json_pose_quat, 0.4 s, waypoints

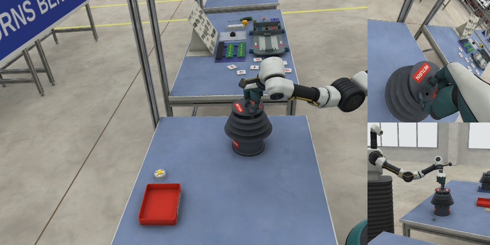R 561 -468 225, -1 1 -100, -9 -100 0, 11, tips 15 29 124, 16 65 125, 6 44 69, -10 40 61, -21 39 55. Base. Camera 1222 419 923, -32 -77 -56, -88 46 -12
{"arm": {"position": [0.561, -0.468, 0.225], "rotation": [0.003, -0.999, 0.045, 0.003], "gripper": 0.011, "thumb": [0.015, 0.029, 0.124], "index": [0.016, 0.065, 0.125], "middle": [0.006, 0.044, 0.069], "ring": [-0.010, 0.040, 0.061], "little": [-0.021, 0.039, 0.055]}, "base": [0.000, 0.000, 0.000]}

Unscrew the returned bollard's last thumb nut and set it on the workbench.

{"arm": {"position": [0.561, -0.469, 0.227], "rotation": [0.003, -0.924, -0.382, 0.000], "gripper": 0.000, "thumb": [0.016, 0.042, 0.120], "index": [0.017, 0.052, 0.121], "middle": [0.006, 0.044, 0.066], "ring": [-0.010, 0.041, 0.057], "little": [-0.021, 0.040, 0.053]}, "base": [0.000, 0.000, 0.001]}
